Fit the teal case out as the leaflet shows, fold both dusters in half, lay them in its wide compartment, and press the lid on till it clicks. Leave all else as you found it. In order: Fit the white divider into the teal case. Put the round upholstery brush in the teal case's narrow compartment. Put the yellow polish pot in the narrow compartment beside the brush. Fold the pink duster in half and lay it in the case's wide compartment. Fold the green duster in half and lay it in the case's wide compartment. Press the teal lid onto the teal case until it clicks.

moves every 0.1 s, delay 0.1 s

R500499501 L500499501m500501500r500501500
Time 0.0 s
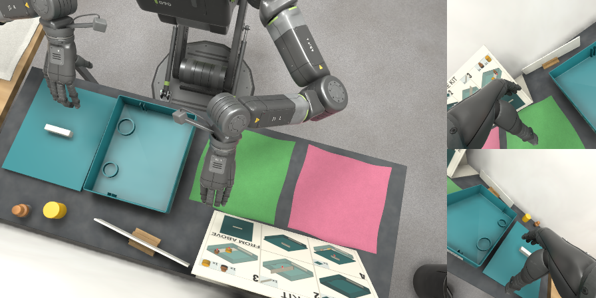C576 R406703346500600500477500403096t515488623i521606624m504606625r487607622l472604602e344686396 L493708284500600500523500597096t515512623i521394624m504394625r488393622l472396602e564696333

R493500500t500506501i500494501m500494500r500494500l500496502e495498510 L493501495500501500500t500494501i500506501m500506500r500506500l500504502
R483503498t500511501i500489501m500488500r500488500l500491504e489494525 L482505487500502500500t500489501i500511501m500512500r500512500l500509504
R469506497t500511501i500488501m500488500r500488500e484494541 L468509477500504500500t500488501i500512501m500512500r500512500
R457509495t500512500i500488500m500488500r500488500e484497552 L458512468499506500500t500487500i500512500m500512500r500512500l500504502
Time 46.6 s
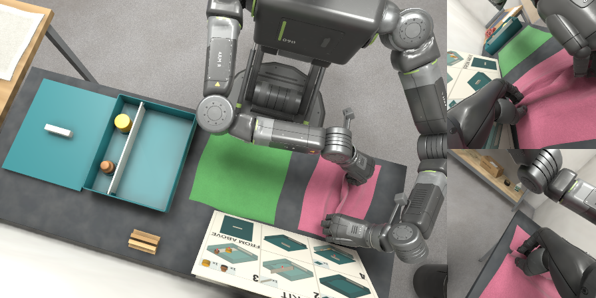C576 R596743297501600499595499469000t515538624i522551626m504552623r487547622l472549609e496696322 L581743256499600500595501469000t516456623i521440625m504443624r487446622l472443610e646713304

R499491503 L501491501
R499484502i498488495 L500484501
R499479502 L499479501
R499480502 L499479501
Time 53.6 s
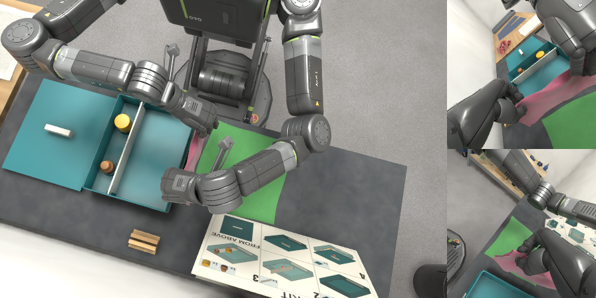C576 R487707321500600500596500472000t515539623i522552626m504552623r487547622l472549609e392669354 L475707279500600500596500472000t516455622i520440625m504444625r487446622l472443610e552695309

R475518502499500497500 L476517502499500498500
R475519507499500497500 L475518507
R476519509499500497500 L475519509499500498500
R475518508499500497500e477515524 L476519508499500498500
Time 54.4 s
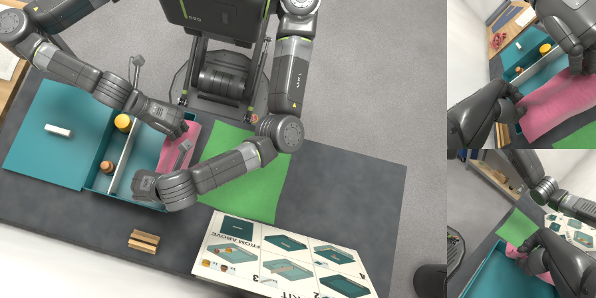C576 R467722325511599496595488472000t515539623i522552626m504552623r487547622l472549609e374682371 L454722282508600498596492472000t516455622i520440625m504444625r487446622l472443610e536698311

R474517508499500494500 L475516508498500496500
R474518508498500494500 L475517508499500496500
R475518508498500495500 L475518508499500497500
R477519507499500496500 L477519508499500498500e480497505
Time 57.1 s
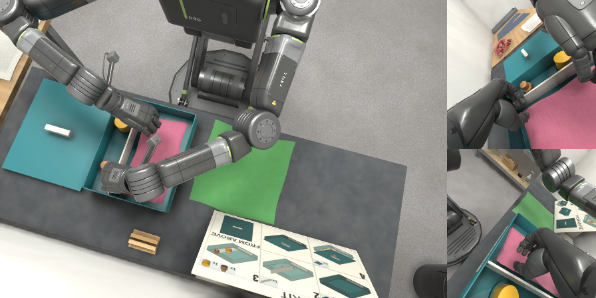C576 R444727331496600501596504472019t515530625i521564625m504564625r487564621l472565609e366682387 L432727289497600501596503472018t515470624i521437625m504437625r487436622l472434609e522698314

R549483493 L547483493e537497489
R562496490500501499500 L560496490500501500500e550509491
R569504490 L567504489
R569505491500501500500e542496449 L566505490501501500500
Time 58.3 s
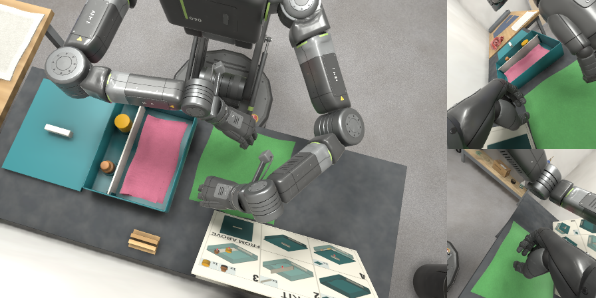C576 R515724320500600501595501470019t515530625i521563625m504564625r487564621l473566609e415677341 L500724277499600500595501470019t515470624i521437625m504436625r487436622l472434609e576701315

R516500498 L515500498
R504499499 L504500500
hold
hold
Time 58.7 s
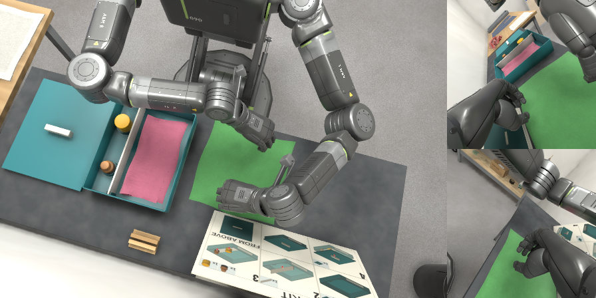C576 R525725318500600501595500469019t515530625i521563625m504564625r487564621l473566609e424678339 L509725276500600500595500469019t515470624i521437625m504436625r487436622l472434609e581701317

hold
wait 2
R498499502 L498498501
R497499502
hold
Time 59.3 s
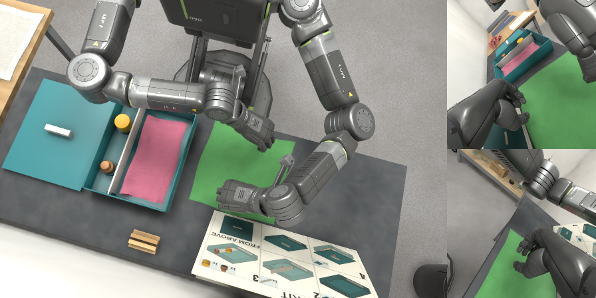C576 R524725318500600500595500469019t515530625i521563625m504564625r487564621l473566609e424678339 L509725276500600500595500469019t515470624i521437625m504436625r487436622l472434609e581701317

hold
hold
R499511502t500495499i500505500m500505500r500505500l500505500 L499511502t500506500i500493500m500494500r500493500l500494500
R499523502499500500500t500490499i500510500m500510500r500511500l500510500 L498522502t500512500i500488500m500488500r500490500l501489500
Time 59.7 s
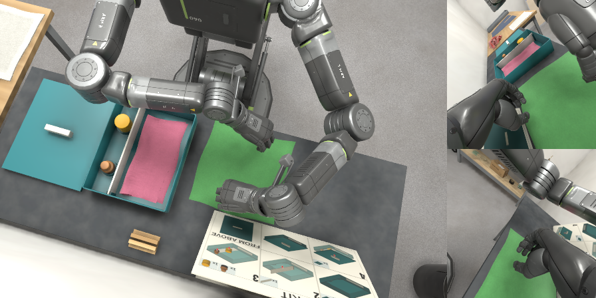C576 R524725318500600500595500469019t515530625i521563625m504564625r487564621l473566609e424678339 L509725276500600500595500469019t515470624i521437625m504436625r487436622l472434609e581701317

R498531501t500485500i500515500m500515500r500515500l500515500 L498531502t500516500i500483500m500484500r500484500l500485500
R499531501t500483500i500517500m500517500r500516500l500517500e501515501 L498532501t500518500i500483500m500483500r501487500l500482500
R499529501t500482500i500517500m500517500r500515500l500517499 L499529501t500518500i500482500m500483500r500485500l500485499
R499524502t500485500i500515500m500514500r500515500l500513498 L499523501t500514500i500487500m500487500r500485500l501491498
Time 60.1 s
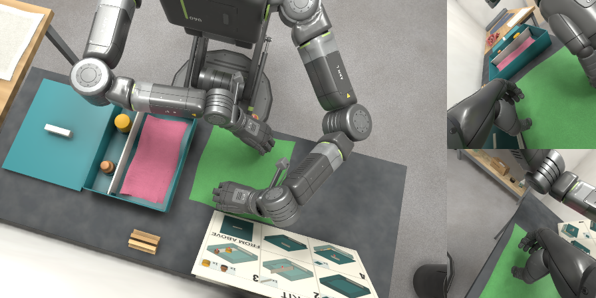C576 R524736318500600500595500469048t515516624i521579625m504579625r487579622l472582609e423684339 L509736276500600500595500469052t515486624i521420625m504420625r487421622l472417610e581706319

R499517501t500490500i500509500m500509500 L499517501t500508500l500494498
R499511501 L499511501r500495499
hold
L500504501
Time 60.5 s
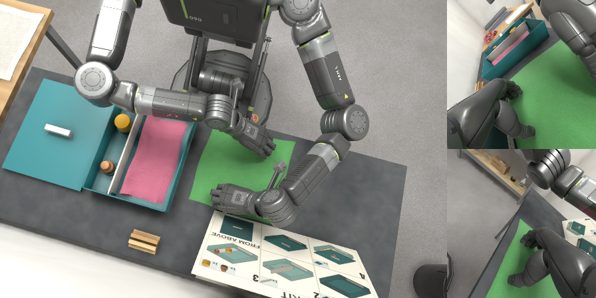C576 R524743319501600499595499469076t515501624i521593626m504591625r487594622l472594607e424688340 L508743276499600500595500469078t515500624i521407625m504408625r487406622l472406607e581709321

Rm500504501 Lm500498501
Lm500497501
Lt501499500
Rt500505500i500495500m500495501r500494500l500495502 Lt500494500i500506500m500506501r500506500l500505502
R498504500t500511500i500490500m500489500r500489500l500489502 L501503502t500488500i500512500m500512501r500512500l500510502
R498504499t500512500i500489500m500488500r500488500l500488501 Lt500487500i500513500r500513500l500512502
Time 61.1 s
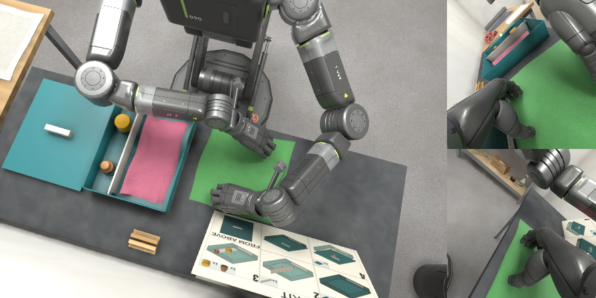C576 R524743319501600499595499469075t515501624i521591626m504590625r487591622l472591608e424688340 L508743276499600500595501469075t515499624i521410625m504409625r487410621l472408608e581709321

Rt500501500i500489500m501500500r500488500l500489500 Lt500487500i500512500m500500501r500512500l500512500
Ri500489500m500503500r500488500l500490500 Lt501488500i500512500m500499500r500512500l500511500
Ri500489500r500488500l500488500 Lt501488500i500512500r500512500l500511500
Rt500517500i500494499m500496500r500503500l500504500 Lt501500500i500509500r500512500l500512500
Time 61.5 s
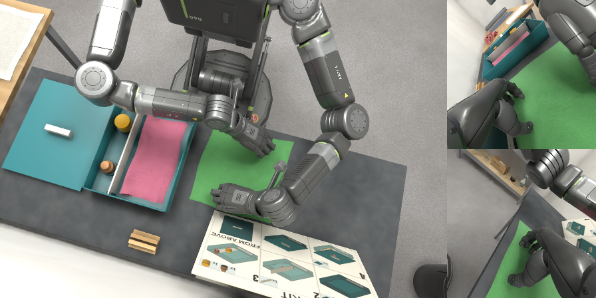C576 R524743318501600499595499469069t515502624i521583626m504588625r487575622l473576609e424688340 L508743276499600500595501469059t514489624i521422626m504409625r487426621l472424609e581709321

R497504501t501534497i499486498m500489499 Lt501486499i500509499m501505500r500494500l500494500
Rt503547491i499479496m500486498 Lt502471494i500518496m501511499r500492500l500492500
Rt503546489i499480496m500486498r501500500l500500499 L502504501t504459487i500524493m500515498r500493500l501493499
Rt504541487i500483496m500486498r500493500l500493500 Lt504466487i500525493m500515498r500502500l501503499
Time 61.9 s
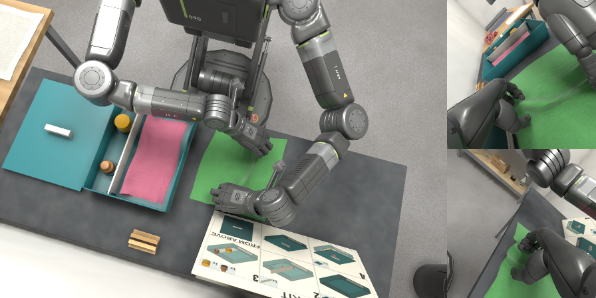C576 R523743318500600500595500468028t516529622i520567623m504577624r487579622l472581609e423688340 L507743277499600500595501469030t516468622i521431625m504415625r487425622l472423610e581709321

Rt502518492i500485496m500485498r500487500l500487500 Li500516495m500516498r500507500l500507500
Ri500486497m500486499r500487500l500487500 Lt501487495i499515496m500514499r500508500l500508500
Rt501513495i500485496m500491499r500489500l500490500 Lt501487494i499517495m500513498r500507500l500507500
Rt501515493i499484495m500494499r500492500l500493500 Lt501485493i499518494m500511499r500506500l500506500
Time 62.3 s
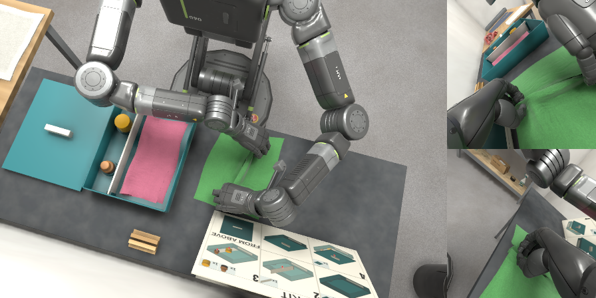C576 R524743318500600499595499469000t518546617i521560623m504560622r488566622l472567609e424688340 L508743276499600500595501469004t518453617i521441623m504428623r487432622l472430609e581709321

Rt501516493i499483495m500494499r500494500l500494500 Lt502483492i499520493m500507499r500506500l500505500
Rt501513495i499484495m500496500r500495500l500495500 Lr500505500l500505500
Rt501509497i500486496r500496500l500496500 Lt501488495i497519494r500505500l500505500
Rt500504499i500488497m500498500r500496500l500496500 Lt500492498i496516495m500502501r500504500l500504500
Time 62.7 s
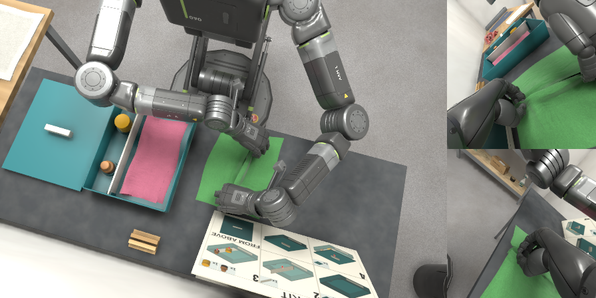C576 R524743318501600499595499469000t517547618i520559624m504557623r487558622l472560609e424688340 L508743276499600500595501469000t518452618i524442625m504435623r487439622l472437609e581709321

Rt499499501i501491498m500499500r500496500 Lt499497500i497513496m500500501r500503500l500503500
Rt499496502i501493499m500500501l501497500 Lt499501502i498511497r500503500l500503500
Rt499494503i500494499 Lt500504502i499510497
Rt499494503i500496499m500501501 Lt500505503i499508498m500499501r500502500
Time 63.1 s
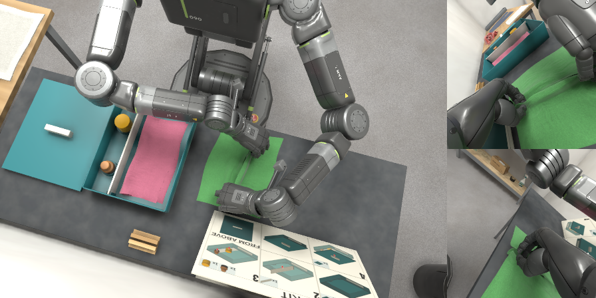C576 R524743318501600499595499469000t516543620i521558625m504557624r487554622l472556609e424688340 L508743276499600500595501469001t516455620i522443626m504435624r487443622l472441609e581709321

Rt500495502r500499499l500499500 Lt500505502i499507498r500502500l500501500
Rt500495502i500497500r500498499 Lt500504502i499505499
Ri500498500m500500501 Lt500503501i499505499l500502500
Rt500494502r500499500 Lt500503501r500501500
Rl500499500 Lr500501500
Rr500499500
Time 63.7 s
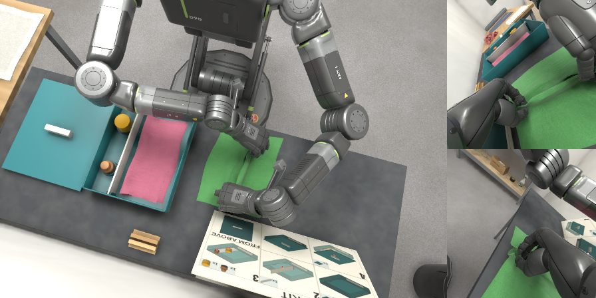C576 R524743318501600499595499469003t516539622i521557625m504557625r487553622l473555609e424688340 L508743277499600500595501469008t515462624i521445626m504434625r487445622l472444609e581709321

Lt500501501i500501499r500498500l500498500
Rt500500501i500496499m500499500 Lt500497501i500503499m500504500r500506500l500505500
R498504503t501506498i500493498m500497499 L501504498r500506500
Rt501511496i500490497m501496498 Lt500495500i500503499m500505500
Rt501511496i499489497m501496499r500498500l500499500 Lt500494500m500505500r500504499l501504500
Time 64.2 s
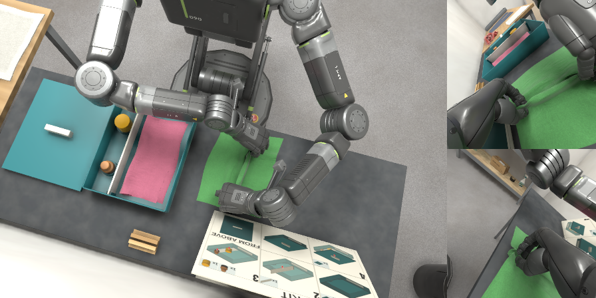C576 R524743318501600499595499469001t516540622i521557625m504556625r487552622l473554609e424688340 L508743277499600500595501469005t515461625i522445626m504437625r487450622l472448609e581709321

L502504499t500494499m500505500
Lt499494499m500505500
Rt501512496m500496499r500498500l500498500 Lt499494499i499503499m500505500
Ri500490497 Lt500496499i499504499m500501500r500496500l500496500
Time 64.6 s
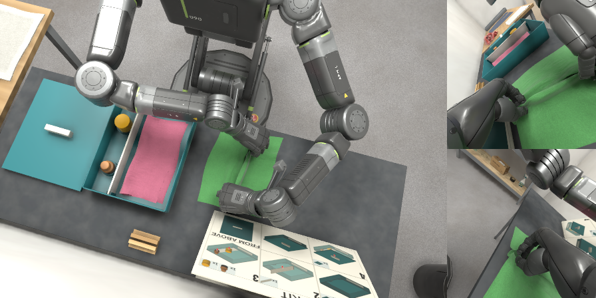C576 R524743318501600499595499469000t515540623i520555625m505555625r487551622l473553609e424688340 L508743276499600500595501468001t515458625i522444626m504441626r487453621l473451609e581709321

Ri500489496 Lt501489496i499508498m500503499r500497500l500497500
Rm500496498l500499500 Lt502483493i499512496m500505498
Rt501513495m500495498 L501505500t502480492i498513495m500506497
R497504501 L502505501i498513495
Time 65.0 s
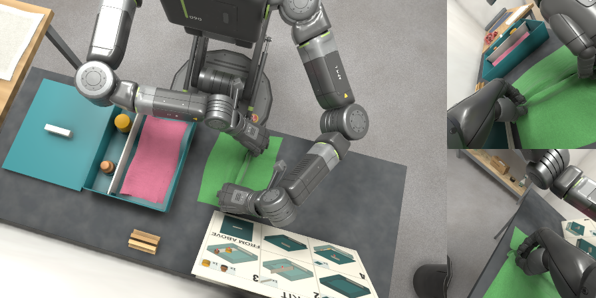C576 R524743318501600499595499469000t515540623i521555626m504554625r487550622l473551609e424688340 L508743276499600500595501468000t515457625i522444627m504443625r487450621l473448609e581709321

hold
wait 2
R497502501 L501502500
R497498502 L501498499
R497491502 L501491500e502493498
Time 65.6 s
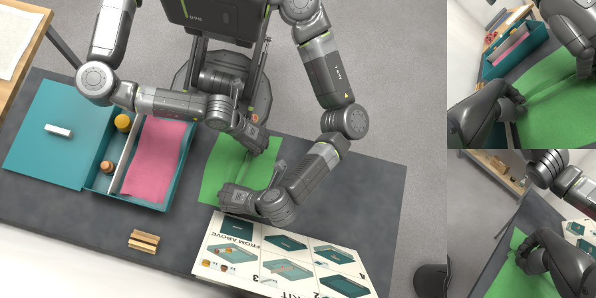C576 R524743318501600499595499469000t515540623i521555626m504554625r487550622l473551609e424688339 L508743277499600500595501469000t514457625i521443627m503443625r487450621l473448609e581709321

R498483501 L500484500e502490497
R499479502r500499500 L499478502
R500481503 L499479502m501503499
R500487502 L500486501
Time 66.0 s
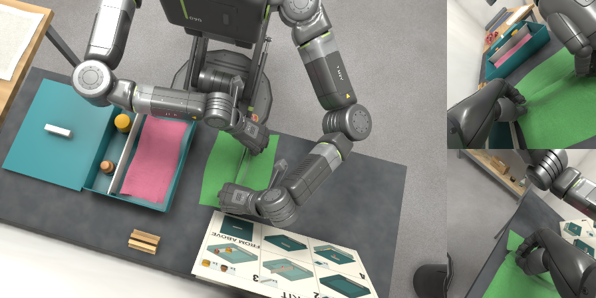C576 R523738318500600500595500469000t515541623i521554625m504553625r487549622l473551609e423685339 L508738276500600500595500469000t514457625i521443627m503444624r487450621l473448609e582706320

hold
hold
hold
R499499501
R499492501 L499492502
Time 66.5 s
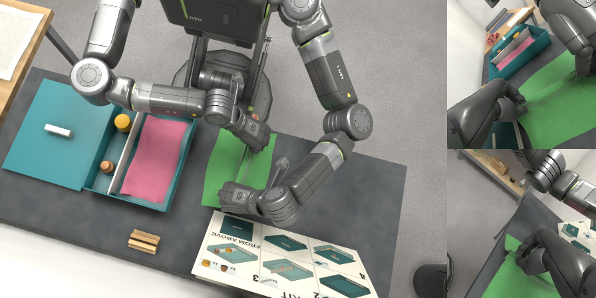C576 R524735318500600500595500469000t515541623i521554625m504553625r487549622l473551609e423683339 L509735276500600500595500469000t514457625i521443627m504444625r487450621l473448609e582705319

R499479500 L499480503
R499465499e501479499 L500466503
R499455500e501474500 L500457502
R498451501e501473501 L499452502
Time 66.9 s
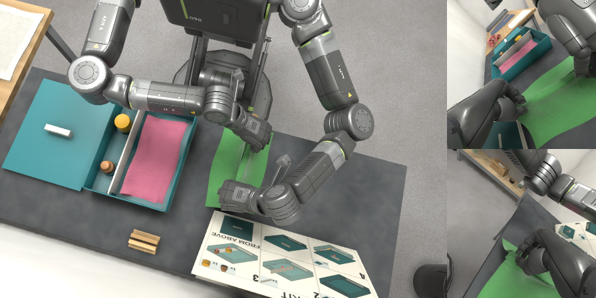C576 R524728318500600500595500469000t515541623i521554625m504553625r487549622l473551609e423679339 L509728276500600500595500469000t514457625i521443627m504444625r487450621l473448609e582702318

R497450501e502475501 L498450501
R488457502e493479503 L490457502
R472468504500499500500 L476467503500499500500
R457481504500498500500 L461479504
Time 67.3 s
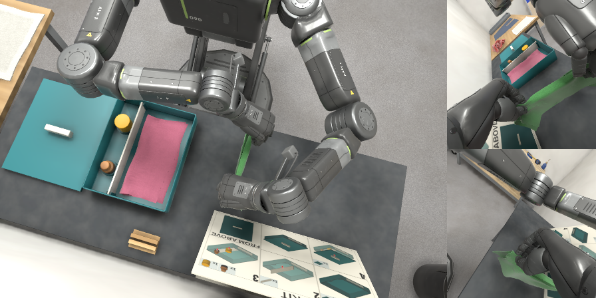C576 R522709318500600500595500469000t515541623i521554625m504553625r487549622l473551609e422669340 L508709277500600500595500469000t514457625i521443627m504444625r487450621l473448609e578694315

R448493503 L451491503500498500500
R446501502501499500500 L448500501
R446504501501499500500e455510521 L448503499500498500500
R453504500 L455503499
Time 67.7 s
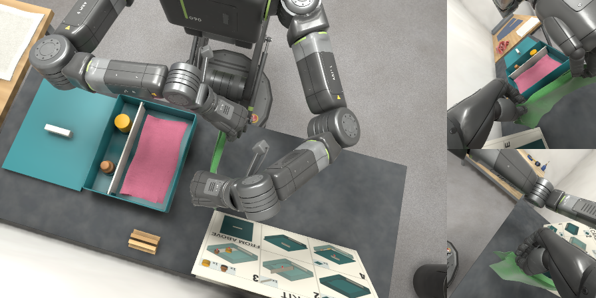C576 R503705319500600500596500470000t515541623i521554625m504553625r487549622l473551609e406670345 L490705277500600500596500471000t514457625i521443627m504444625r487450621l473448609e565691310

R464502499500499501500 L466502499
R478501500500499501500 L479501499
R490500500 L491501500
L498500501
